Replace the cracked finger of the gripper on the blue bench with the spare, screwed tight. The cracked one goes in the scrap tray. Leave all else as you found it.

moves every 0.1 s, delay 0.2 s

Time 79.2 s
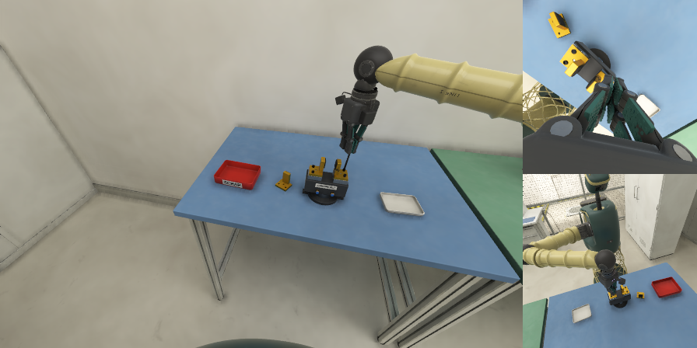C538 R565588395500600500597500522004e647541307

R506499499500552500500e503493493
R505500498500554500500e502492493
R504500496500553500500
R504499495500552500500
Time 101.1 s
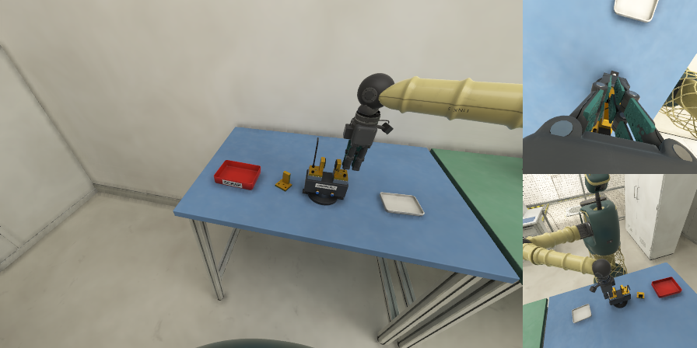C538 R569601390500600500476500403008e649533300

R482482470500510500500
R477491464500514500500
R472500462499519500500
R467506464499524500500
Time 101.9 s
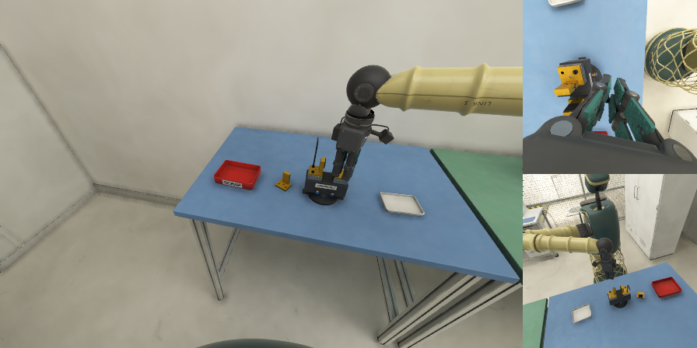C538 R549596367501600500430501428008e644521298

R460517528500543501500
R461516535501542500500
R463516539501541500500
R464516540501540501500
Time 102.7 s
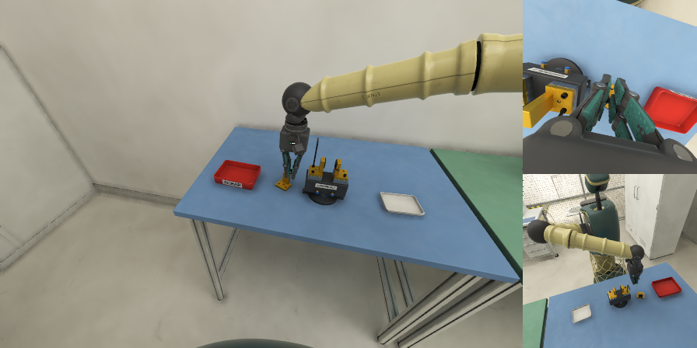C538 R517610391500600499409501541008e606512326

R489514516502514500500
R494509508501508501500
R497504504
hold
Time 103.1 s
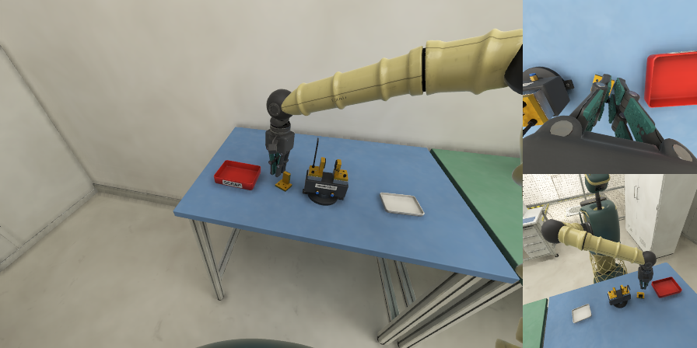C538 R510617400501600500424501565008e598514331

hold
hold
R500512498501500499500
R501525497502500498500
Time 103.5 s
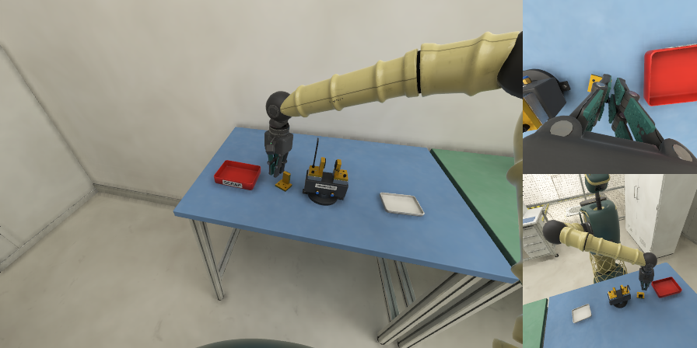C538 R510617401500600500425500566008e598515332

R500529498
R500523499501500499500
R500516499
R500509500
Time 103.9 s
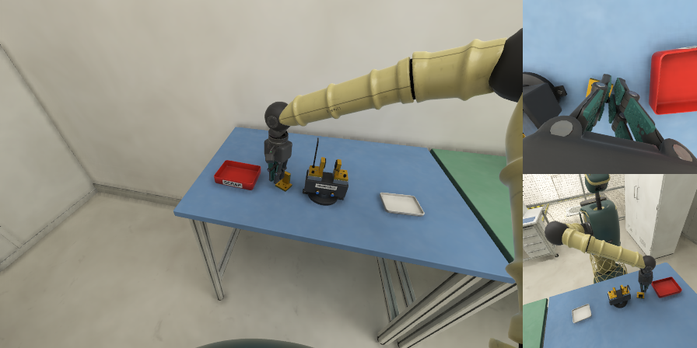C538 R510627400502600502425500566008e596518334

R500507500
R500508500
hold
hold
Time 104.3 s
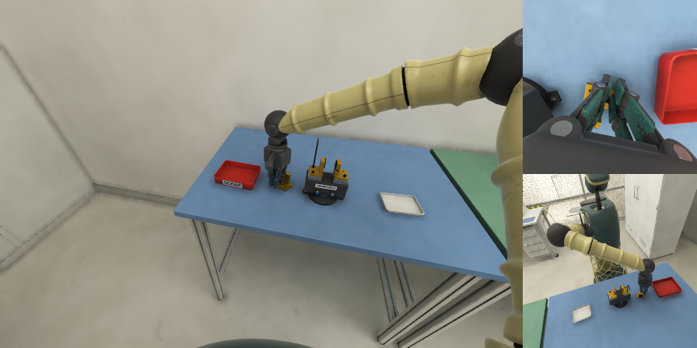C538 R510631400502600502425500566008e595519335

hold
R500501500500500500510
hold
hold
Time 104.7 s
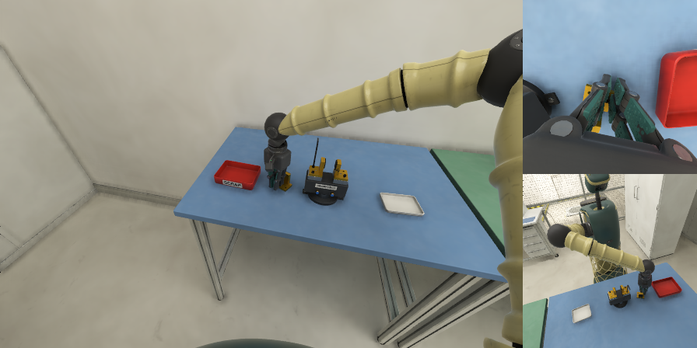C538 R510632400502600502425500566009e595519335

hold
hold
hold
hold
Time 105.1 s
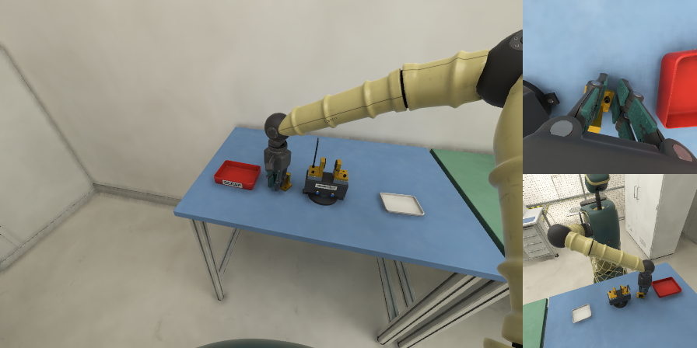C538 R510632400502600502425500566019e595519335

R499495500
R500490499
R501482497500498500500
R504474494500495500500
R508466488500490500500
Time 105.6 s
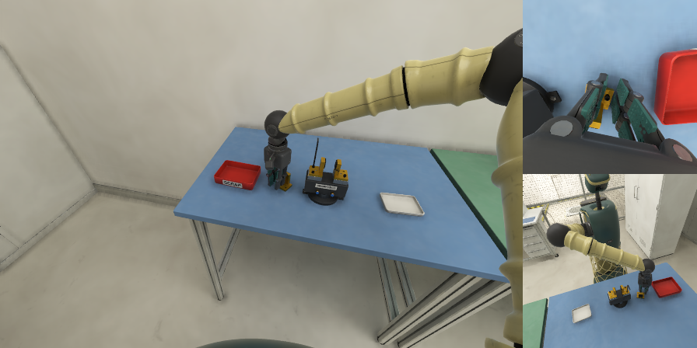C538 R510628399502600502424500565019e596518334

R513463481499484500500
R519464474499477500500
R524468469499471499500
R528471466499467499500
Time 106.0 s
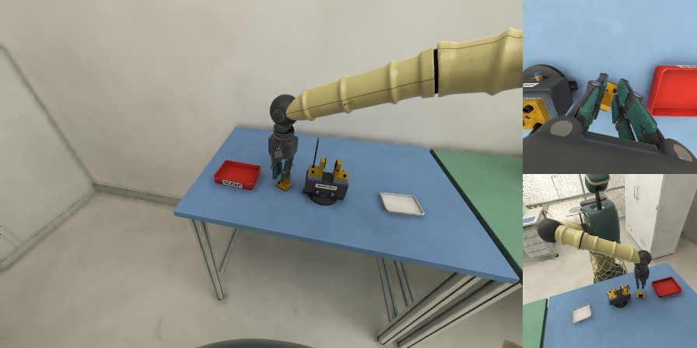C538 R516613392501600503411500546019e606512325

R532473465498464499500
R536474470498461499500
R539476476498459499500
R542479485498457499500e544520472
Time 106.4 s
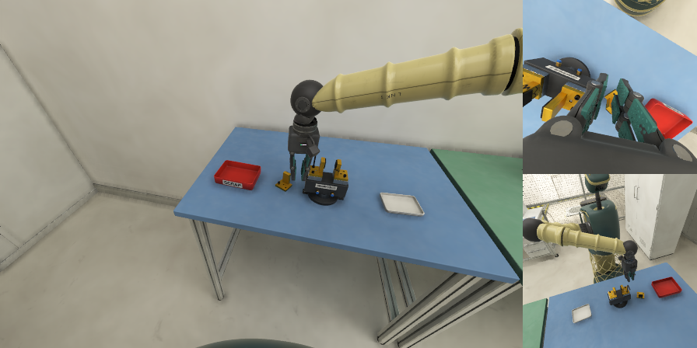C538 R529601378501600503400501495019e625512312

R545482493498456499500
R547486504498456499500
R547489511498457499500
R543496515498460499500
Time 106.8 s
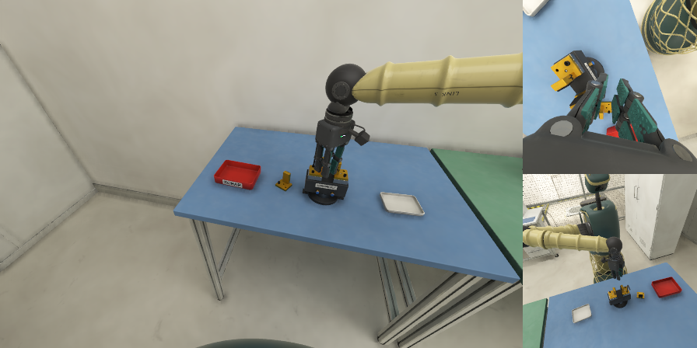C538 R548593374500600502424501435019e642520300

R540503517499464500500
R531512515500472500500
R521519511500481499500
R510521506500489499500
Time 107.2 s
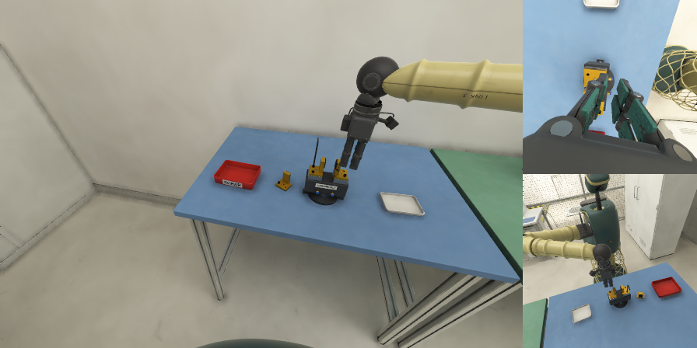C538 R565594381499600500467500406019e650529296

R503519503
R501514501500499500500
R501507500
R500503499
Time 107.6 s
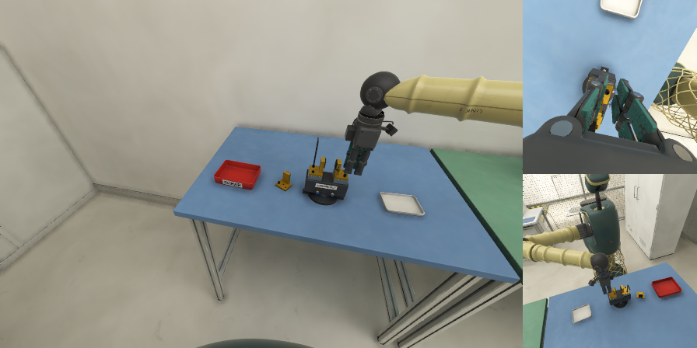C538 R568602383500600500477500403019e651533297

hold
R499500500
hold
R499500500
R499506500
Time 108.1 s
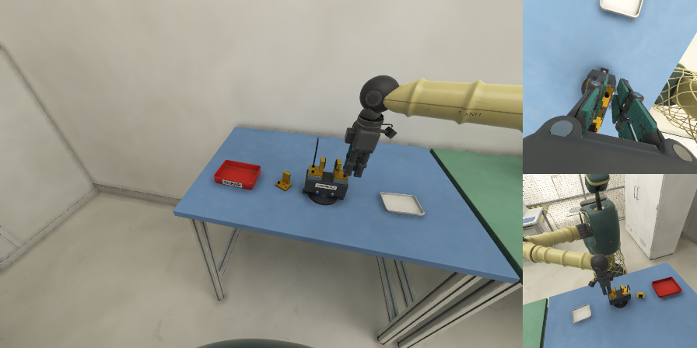C538 R568602382500600500477500403019e652533297

R500512500e502507502
R500512500e502508503
R500507500
R499503500
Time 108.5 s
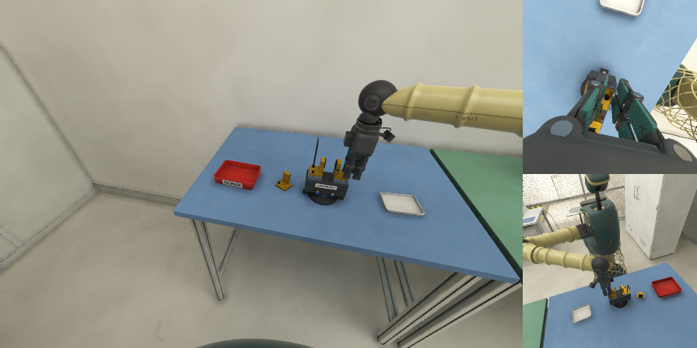C538 R568607383500600500477500403019e652536297

hold
hold
hold
R500499499500500500481
hold
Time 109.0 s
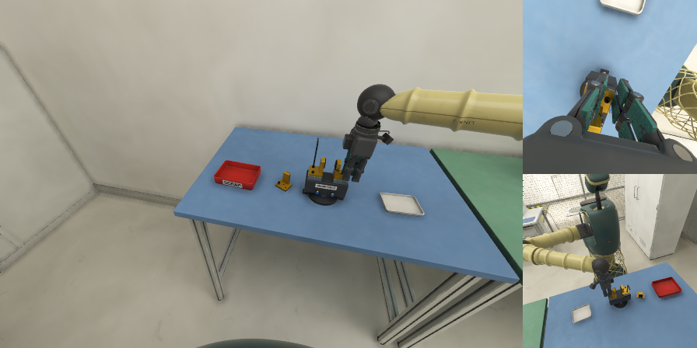C538 R568608383500600500477500403019e652536298

hold
hold
hold
hold
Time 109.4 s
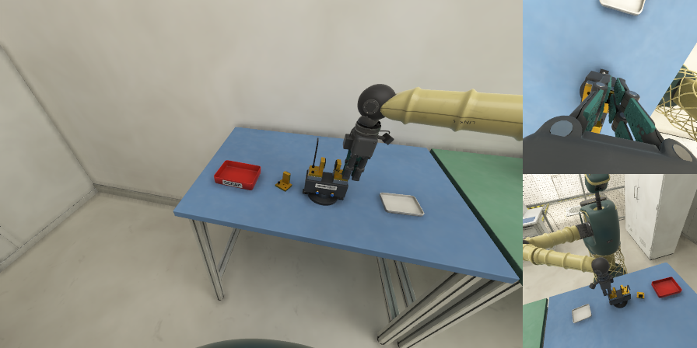C538 R568607382500600500477500403008e652536298

R499498500
R499496500
R499492500
R499489499
R497486496500502499500
R494485491500504499500
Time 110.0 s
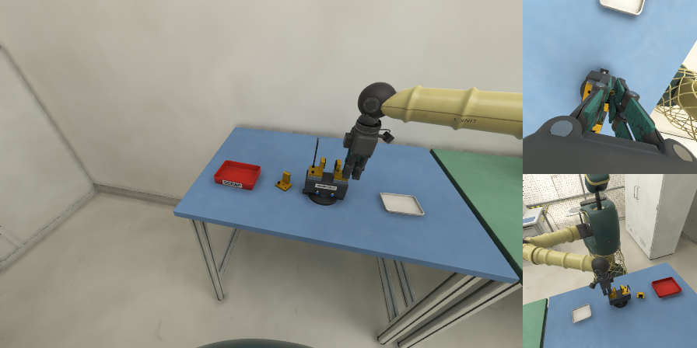C538 R568605382499600500477500403008e652535297

R488486482500509500500
R482490474500515500500
R474495470500521500500
R468499471500527500500
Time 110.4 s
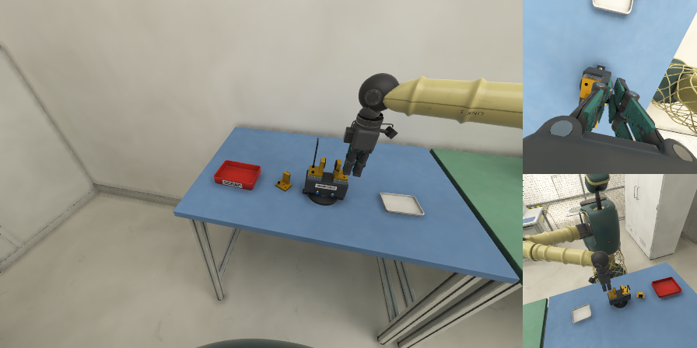C538 R564599377500600500467500406008e652531295

R464503481499534501500
R462506492499539501500e479484517
R461507506500543501500e471483524
R461507517500545500500e465481528
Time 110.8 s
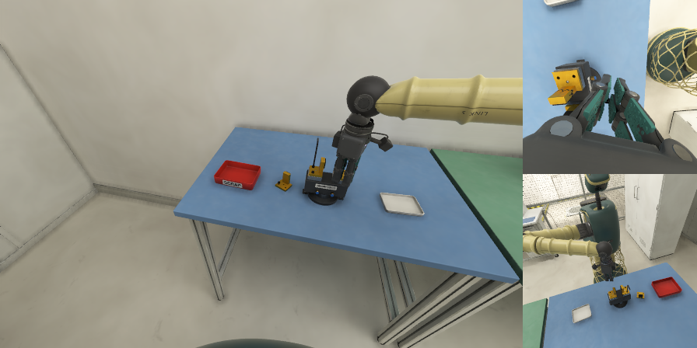C538 R551600367500600500429500429008e645524299

R462507525500545500500
R463508531501545501500
R464508535501545501500
R465509537501544501500
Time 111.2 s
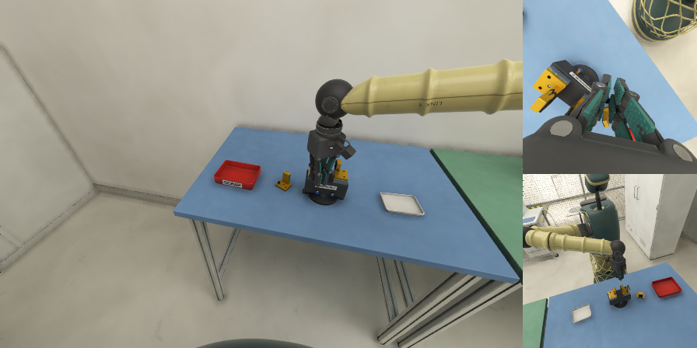C538 R534603375501600499401501488008e628515311

R468513535501540500500
R473517530501534500500
R482521522501525500500
R489521514501516500500
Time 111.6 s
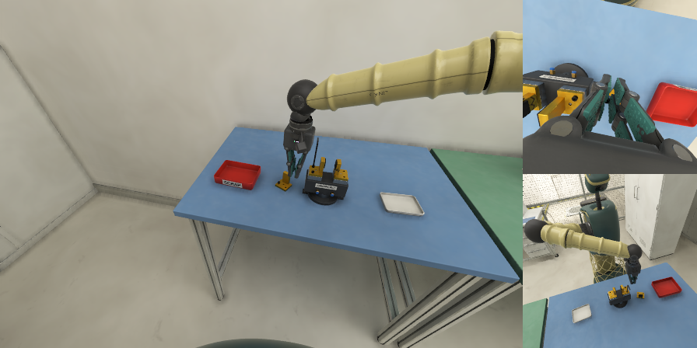C538 R520608390500600499412501548008e610511323

R495517507501508501500
R498511502
R501505500
hold
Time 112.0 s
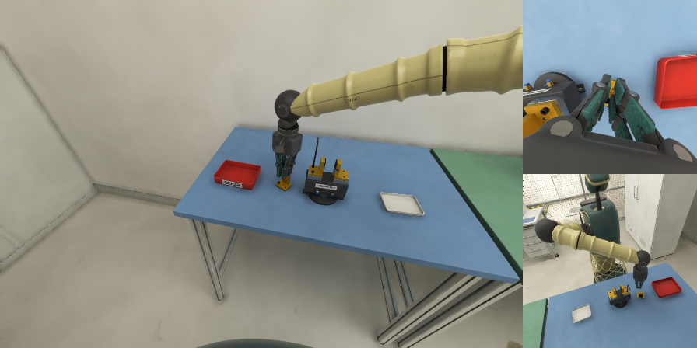C538 R516616395500600500424500566008e605513327

hold
hold
R499513500501500499500
R499526499502500498500
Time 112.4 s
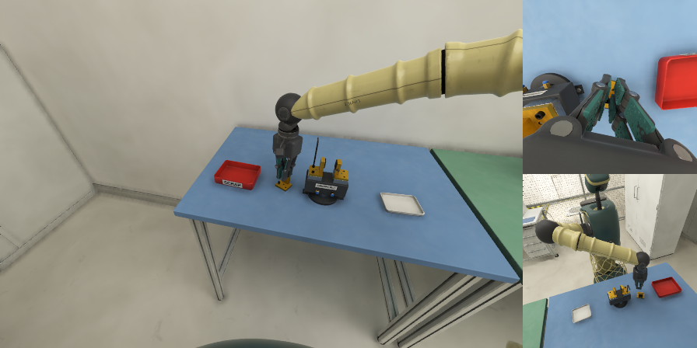C538 R516617395500600500424500565008e605513327

R499530499
R499524499
R500516499
R500510500
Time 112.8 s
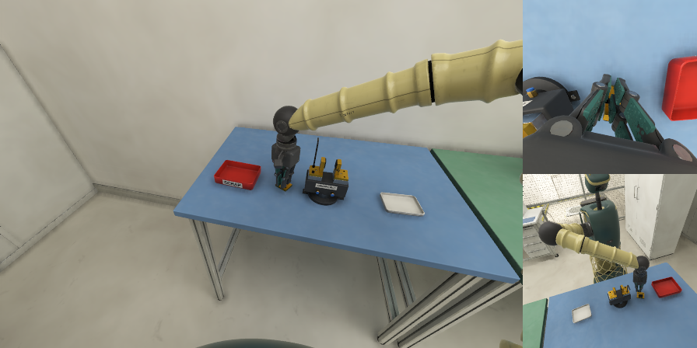C538 R516628395501600501424500565008e602517330

R499508500e501506503
R499508500e501506503
R500505500
hold
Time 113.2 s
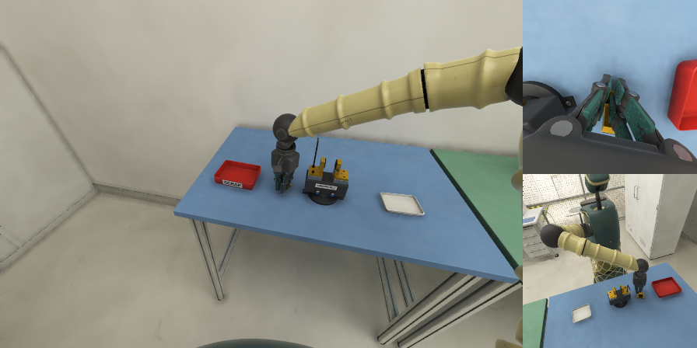C538 R516632395501600502424500565008e602519332

hold
R500500500500500500510
hold
hold
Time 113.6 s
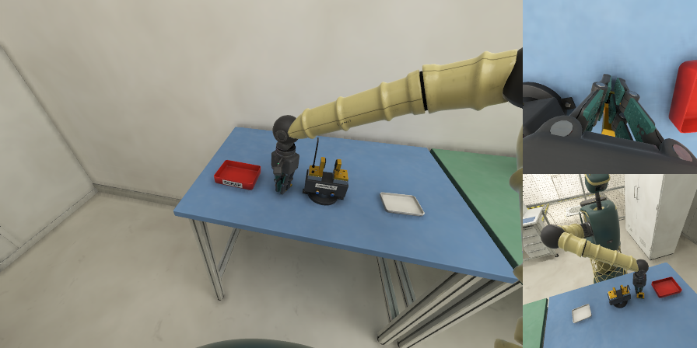C538 R516632395501600502424500565009e602519332

hold
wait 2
R500496500500500500505
R500490500
R500480499
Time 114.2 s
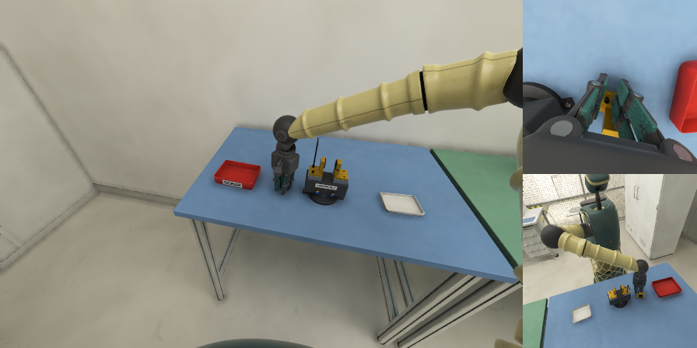C538 R516632395501600502424500565019e602519332

R501472497501499499500
R504464495502498499500
R507458492504497499500
R513457486507495498500
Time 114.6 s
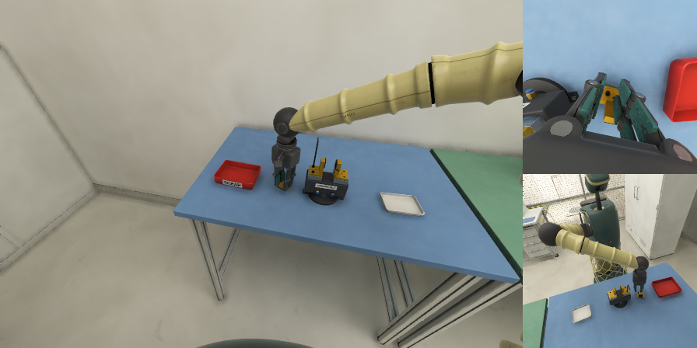C538 R517623394502600503424500565024e604513327

R518460481509493497500
R522463478510492496500
R526466477512490495500
R530469479514489494500e530482457
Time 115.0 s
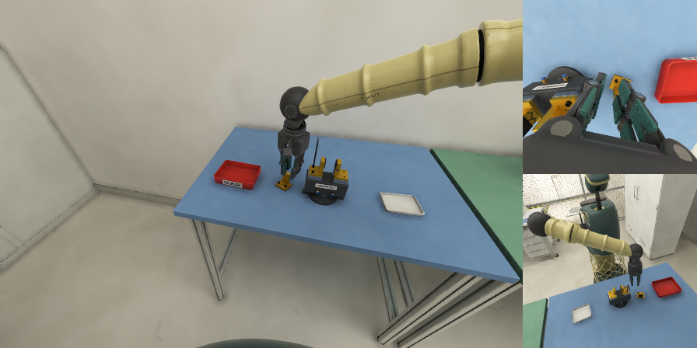C538 R523605388504599515418495558024e613501313

R534472482515489493500e532487456
R539476488515488491500e532492457
R541481494516488490500
R540488500515489490500
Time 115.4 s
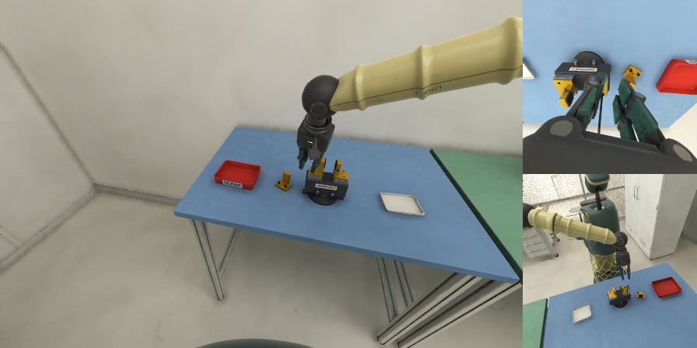C538 R537592379509593537409492542024e627496293

R536495504513491490500
R526503508509494492500
R516509508506496495500
R508509507
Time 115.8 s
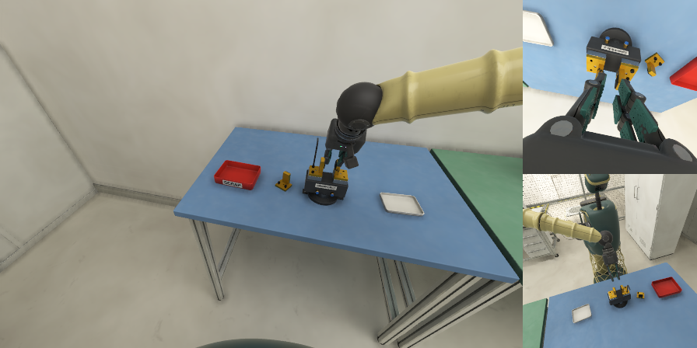C538 R553588379514581557403498526024e637498282

R504507504
hold
hold
hold
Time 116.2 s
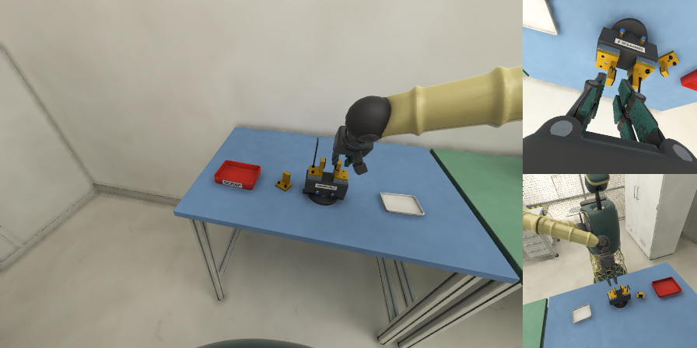C538 R556591382514579560403500523024e638500282

hold
R502514510
R504527519500501500500
R505526519
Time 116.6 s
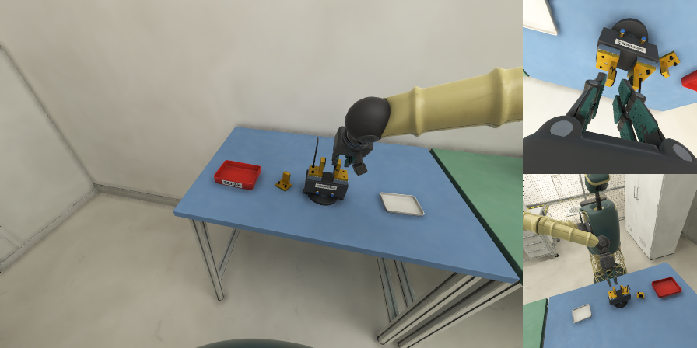C538 R557593383514579560403500524024e638500285

R503515511
R501505503
hold
hold
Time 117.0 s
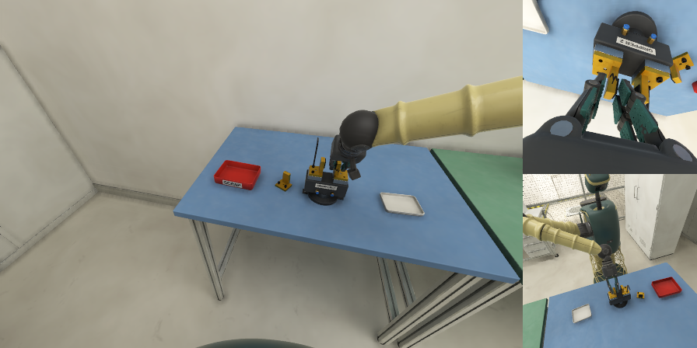C538 R558601389515579560403500524024e637503290

R500500501500500500476
hold
hold
hold
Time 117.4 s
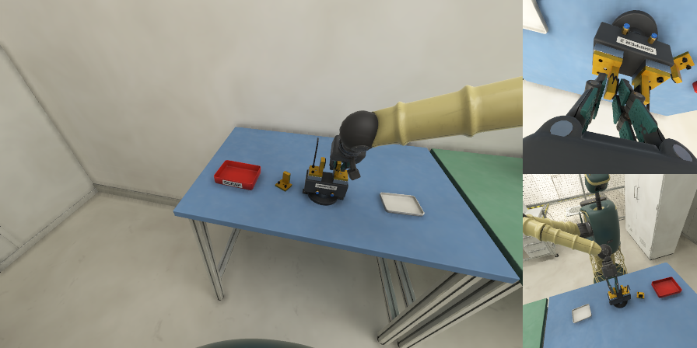C538 R558601389515579560403500524016e637503290

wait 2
R499498500
R499496499
R498492498
R495490495500499500500
R488489490499498500500
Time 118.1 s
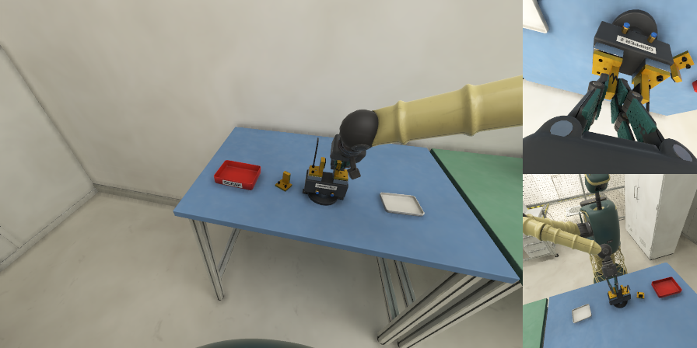C538 R558599389515579560403500524015e637503289

R481490485499497500500
R473495480499496500500
R466499476499495500500
R460502478499494500500
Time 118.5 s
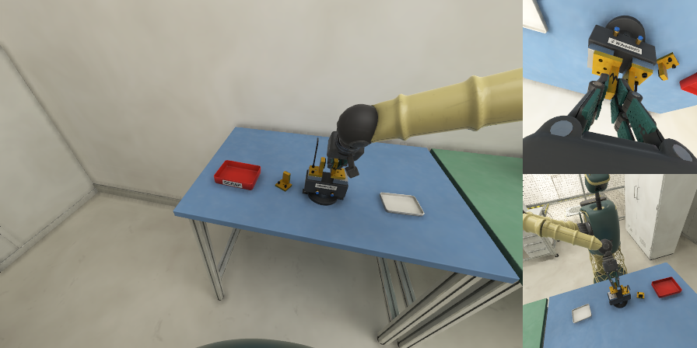C538 R550596382512579560402500520015e634499288

R455505483499493500500
R453507493499492500500e473495525
R452507503499491500500
R453508513499491501500
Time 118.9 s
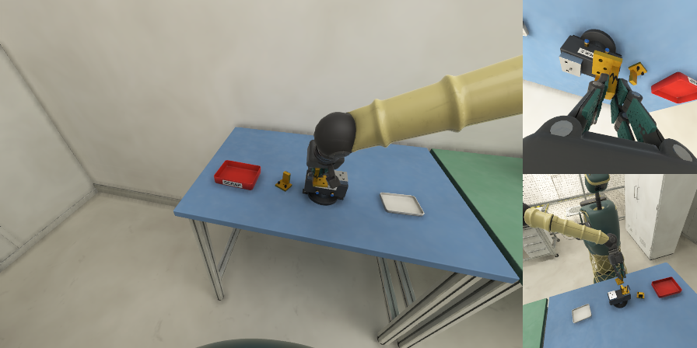C538 R532598376507580560401501510015e624495296

R454507520499490501500
R456507526500490501500
R459507528500491501500
R459506529501491501500
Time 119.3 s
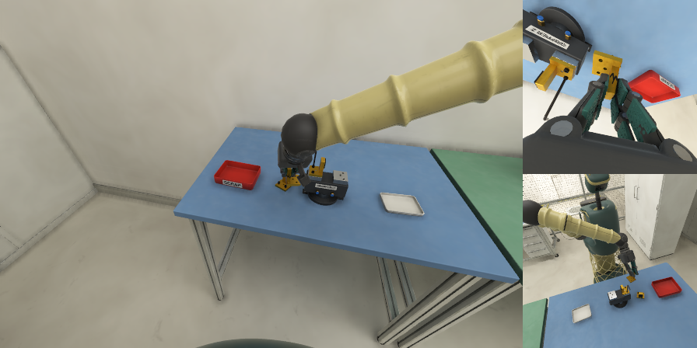C538 R512601383499581559400501497015e610496309

R458506530501491500500
R459507530501491500500
R459507530501490501500
R460506530502490501500
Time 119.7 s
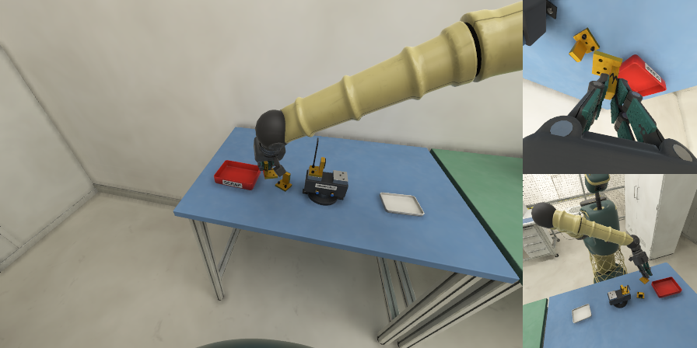C538 R495604396491581558401501484015e597499321

R461506530502491501500
R462509528502492501500
R466511525502493501500
R474513520501494500500
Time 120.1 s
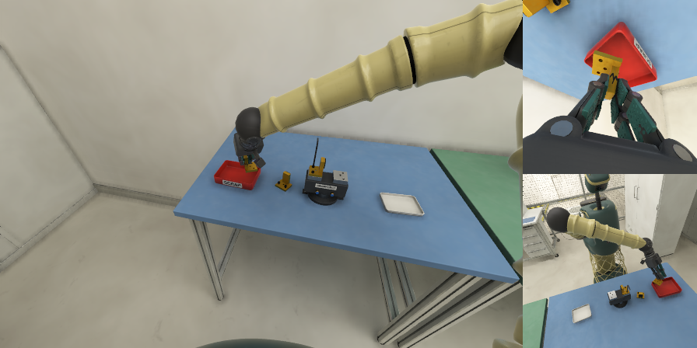C538 R478608408483580558404500471015e585506331

R482513515501496500500
R490510509502497501500
R496507504
R499503502
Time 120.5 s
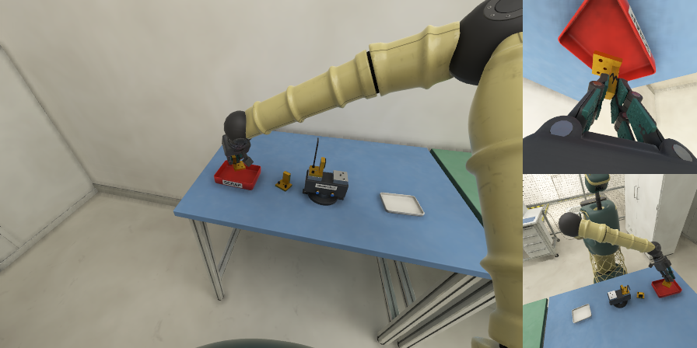C538 R469613414478579557407500465015e578512337

hold
hold
hold
hold
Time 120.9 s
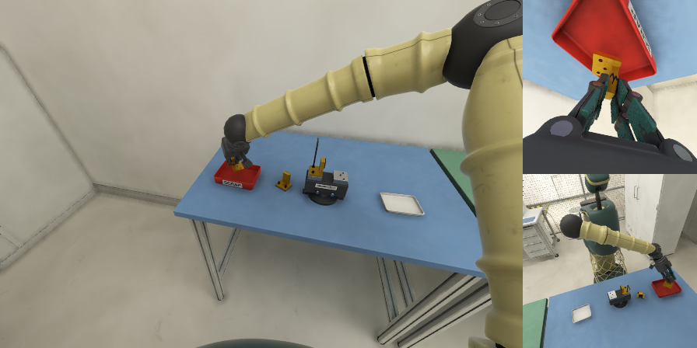C538 R468614415478579558407500464015e577512337

hold
R500515500
R500530500
R500529500
R501516500
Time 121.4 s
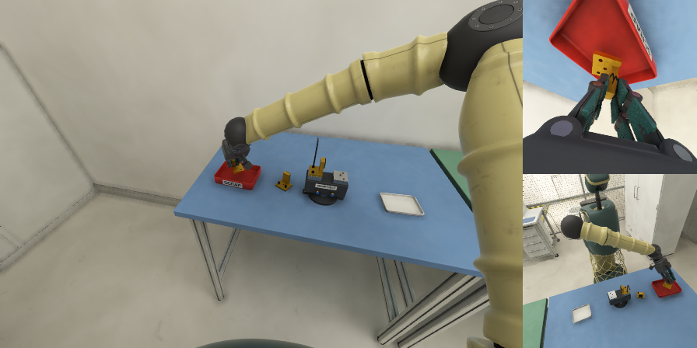C538 R468620415478579558407500464015e577516340

R501505499
R500501499
hold
hold
